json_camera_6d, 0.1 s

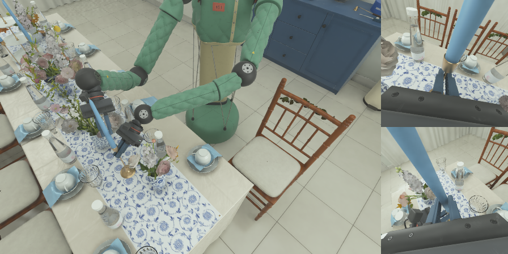R -317 21 782, 31 95 5, -92 31 -25, 18. L -316 118 894, -55 84 -4, -78 -49 39, 6. Camera 954, -1 -61 -79
{"right": {"position": [-0.317, 0.021, 0.782], "rotation": [0.250, -0.025, -0.968, -0.918, 0.310, -0.246], "gripper": 0.018}, "left": {"position": [-0.316, 0.118, 0.894], "rotation": [-0.301, -0.245, -0.922, -0.780, -0.492, 0.386], "gripper": 0.006}}

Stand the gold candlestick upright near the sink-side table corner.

{"right": {"position": [-0.317, 0.026, 0.787], "rotation": [0.253, -0.020, -0.967, -0.919, 0.309, -0.246], "gripper": 0.000}, "left": {"position": [-0.316, 0.118, 0.894], "rotation": [-0.302, -0.245, -0.921, -0.781, -0.491, 0.387], "gripper": 0.000}}
